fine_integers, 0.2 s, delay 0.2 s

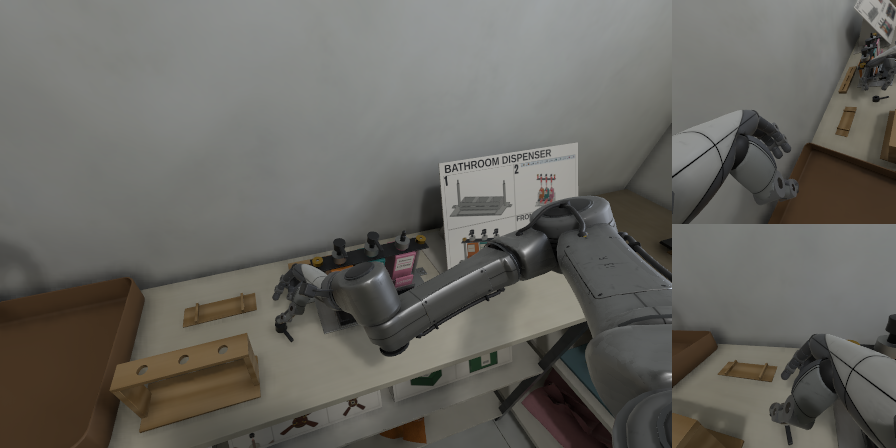R 519 -14 73, 5 65 -76, 100 -5 2, 23, tips 14 23 134, 17 78 136, 7 47 80, -11 43 71. L 546 414 328, 0 0 -100, -83 56 0, 40, tips 14 -23 134, 26 -79 135, 7 -79 135, -11 -43 71. Base. Head -16 39. Camera 138 -23 580, 75 -22 -63, -28 -96 0
51937,-1355,7321,-18608,-17866,-7053,2346,1409,2311,13377,1653,7837,13550,715,4717,8028,-1077,4345,7144,54618,41425,32798,14683,-27766,-64,4011,1396,-2262,13431,2597,-7875,13508,687,-7910,13547,-1081,-4340,7140,0,0,0,-2825,6725

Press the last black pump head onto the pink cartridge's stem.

51855,-1323,4145,-18602,-16850,-7619,2353,1418,2310,13374,1649,7839,13548,713,4717,8036,-1078,4329,7079,54605,41469,32785,14683,-27765,-77,4067,1380,-2265,13433,2599,-7878,13505,708,-7850,13553,-1074,-4315,7071,-5,5,-2,-2820,6729
